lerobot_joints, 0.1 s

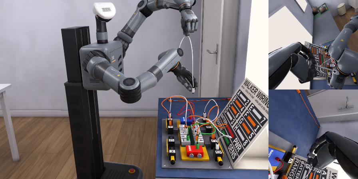R joints 56 48 -43 111 -128 72 153, 550 -18 203, 58 -27 -76, 23 96 -17, 20, tips 17 29 123, 25 61 124, 6 69 125, -14 62 121. L joints 144 56 -123 82 -22 57 153, 528 -17 484, 0 1 -100, -52 85 1, 0, tips 17 -39 107, 24 -50 109, 6 -45 63, -14 -43 56. Torso joints 556. Base. Camera 609 -1358 623, -26 92 -30, 97 26 -5
{"right_j1.pos": 56.3, "right_j2.pos": 47.9, "right_j3.pos": -42.9, "right_j4.pos": 111.4, "right_j5.pos": -127.6, "right_j6.pos": 71.7, "right_j7.pos": 152.9, "right_grip.pos": 20, "right_thumb_x.pos": 17.1, "right_thumb_y.pos": 28.9, "right_thumb_z.pos": 122.6, "right_index_x.pos": 24.8, "right_index_y.pos": 61.2, "right_index_z.pos": 123.7, "right_middle_x.pos": 5.6, "right_middle_y.pos": 68.7, "right_middle_z.pos": 124.7, "right_ring_x.pos": -13.9, "right_ring_y.pos": 61.5, "right_ring_z.pos": 120.8, "left_j1.pos": 143.8, "left_j2.pos": 56.4, "left_j3.pos": -123.0, "left_j4.pos": 82.2, "left_j5.pos": -22.3, "left_j6.pos": 57.3, "left_j7.pos": 153.2, "left_grip.pos": 0, "left_thumb_x.pos": 17.1, "left_thumb_y.pos": -38.7, "left_thumb_z.pos": 107.5, "left_index_x.pos": 24.2, "left_index_y.pos": -49.7, "left_index_z.pos": 109.0, "left_middle_x.pos": 5.6, "left_middle_y.pos": -44.7, "left_middle_z.pos": 63.2, "left_ring_x.pos": -13.5, "left_ring_y.pos": -42.7, "left_ring_z.pos": 56.2, "t1.pos": 555.8, "forward.pos": 0.0, "left.pos": 0.0, "turn_left.pos": 0.0}

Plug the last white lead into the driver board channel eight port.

{"right_j1.pos": 56.3, "right_j2.pos": 47.9, "right_j3.pos": -42.9, "right_j4.pos": 111.4, "right_j5.pos": -127.6, "right_j6.pos": 71.7, "right_j7.pos": 152.9, "right_grip.pos": 32, "right_thumb_x.pos": 17.1, "right_thumb_y.pos": 22.9, "right_thumb_z.pos": 123.6, "right_index_x.pos": 25.1, "right_index_y.pos": 69.9, "right_index_z.pos": 124.9, "right_middle_x.pos": 5.6, "right_middle_y.pos": 71.8, "right_middle_z.pos": 124.4, "right_ring_x.pos": -14.9, "right_ring_y.pos": 70.6, "right_ring_z.pos": 120.8, "left_j1.pos": 143.8, "left_j2.pos": 56.4, "left_j3.pos": -123.0, "left_j4.pos": 82.2, "left_j5.pos": -22.3, "left_j6.pos": 57.3, "left_j7.pos": 153.2, "left_grip.pos": 0, "left_thumb_x.pos": 19.3, "left_thumb_y.pos": -48.8, "left_thumb_z.pos": 101.5, "left_index_x.pos": 23.3, "left_index_y.pos": -39.7, "left_index_z.pos": 102.0, "left_middle_x.pos": 5.6, "left_middle_y.pos": -44.7, "left_middle_z.pos": 63.6, "left_ring_x.pos": -13.4, "left_ring_y.pos": -42.5, "left_ring_z.pos": 56.4, "t1.pos": 555.8, "forward.pos": 0.0, "left.pos": 0.0, "turn_left.pos": 0.0}
